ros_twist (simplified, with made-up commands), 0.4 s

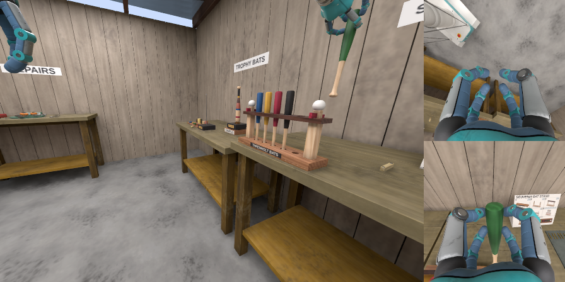R 623 -567 475, 19 -92 -34, -77 7 -64, 39, tips 0 -26 122, 27 0 123, 0 27 122, -25 0 123. L 466 232 289, 3 -1 -100, -1 100 -1, 28, tips 0 20 123, 21 0 123, 0 -21 123, -21 0 123. Base. Head -12 15. Camera 169 -20 235, 94 -20 -26, -21 -98 0

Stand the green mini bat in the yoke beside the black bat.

right_twist: {linear: {x: 0.084, y: 0.207, z: -0.079}, angular: {x: -0.40, y: -0.18, z: -0.01}}
right_gripper: {position: 0.025}
right_thumb: {thumb_x: 0.000, thumb_y: 0.000, thumb_z: 0.000}
right_index: {index_x: 0.000, index_y: 0.000, index_z: 0.000}
right_middle: {middle_x: 0.000, middle_y: 0.000, middle_z: 0.000}
right_ring: {ring_x: 0.000, ring_y: 0.000, ring_z: 0.000}
left_twist: {linear: {x: 0.000, y: 0.000, z: 0.000}, angular: {x: 0.00, y: 0.00, z: 0.00}}
left_gripper: {position: 0.028}
left_thumb: {thumb_x: 0.000, thumb_y: 0.000, thumb_z: 0.000}
left_index: {index_x: 0.000, index_y: 0.000, index_z: 0.000}
left_middle: {middle_x: 0.000, middle_y: 0.000, middle_z: 0.000}
left_ring: {ring_x: 0.000, ring_y: 0.000, ring_z: 0.000}
cmd_vel: {linear: {x: 0.000, y: 0.000}, angular: {z: 0.000}}
head: {pan: 0.00, tilt: 0.00}
